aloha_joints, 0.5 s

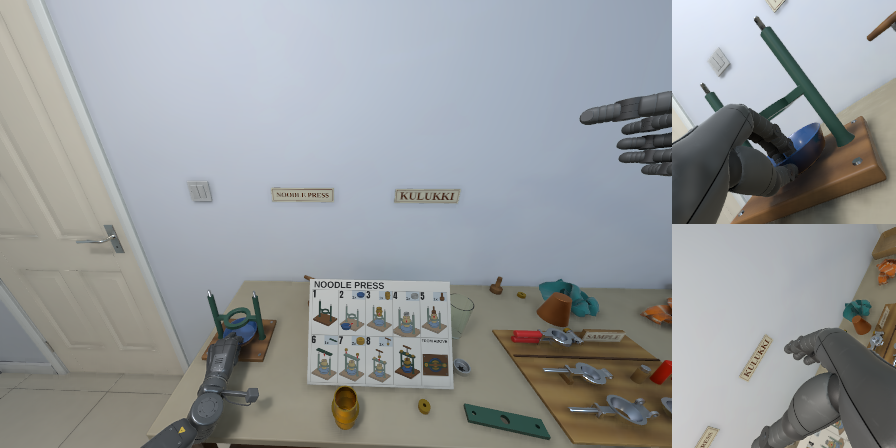R joints 33 131 18 126 -87 58 -30, 353 -299 695, 87 45 -21, 43 -89 -15, 96, tips 15 -12 123, 21 106 124, 4 106 125, -13 107 122, -28 104 102. L joints 18 38 -43 78 -68 -37 118, 583 329 42, 75 12 -65, -64 -11 -76, 1, tips 16 -40 125, 24 -56 126, 6 -55 126, -10 -43 56, -22 -42 51. Torso joints 367. Base. Camera 84 2 695, 91 2 -40, 2 -100 0
[0.320, 0.670, -0.758, 1.369, -1.185, -0.653, 2.055, 0.01, 0.016, -0.040, 0.125, 0.024, -0.056, 0.126, 0.006, -0.055, 0.126, -0.010, -0.043, 0.056, -0.022, -0.042, 0.051, 0.579, 2.284, 0.319, 2.197, -1.523, 1.005, -0.517, 1.00, 0.015, -0.012, 0.123, 0.021, 0.106, 0.124, 0.004, 0.106, 0.125, -0.013, 0.107, 0.122, -0.028, 0.104, 0.102, 0.367, 0.000, 0.000, 0.000]

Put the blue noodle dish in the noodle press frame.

[0.326, 0.660, -0.760, 1.348, -1.203, -0.650, 2.071, 0.00, 0.017, -0.049, 0.121, 0.023, -0.051, 0.124, 0.006, -0.050, 0.123, -0.010, -0.043, 0.056, -0.021, -0.042, 0.051, 0.580, 2.284, 0.318, 2.197, -1.523, 1.005, -0.517, 1.00, 0.015, -0.012, 0.123, 0.021, 0.106, 0.124, 0.004, 0.106, 0.125, -0.013, 0.107, 0.122, -0.028, 0.104, 0.102, 0.367, 0.000, 0.000, 0.000]
